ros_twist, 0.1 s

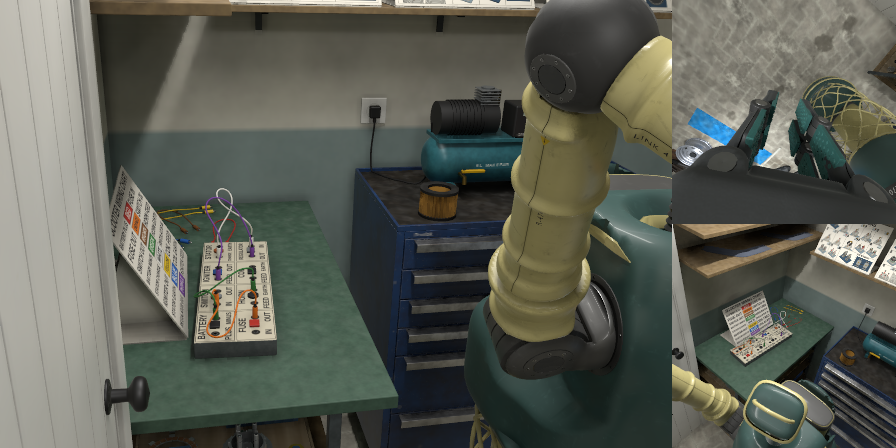R 606 -65 242, -1 0 -100, -97 -26 0, 26. Base. Camera 902 -684 813, -91 17 -38, 17 99 4

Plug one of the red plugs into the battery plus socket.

twist: {linear: {x: 0.000, y: 0.000, z: 0.000}, angular: {x: 0.00, y: 0.00, z: 0.00}}
gripper: {position: 0.026}
cmd_vel: {linear: {x: 0.003, y: 0.000}, angular: {z: 0.05}}
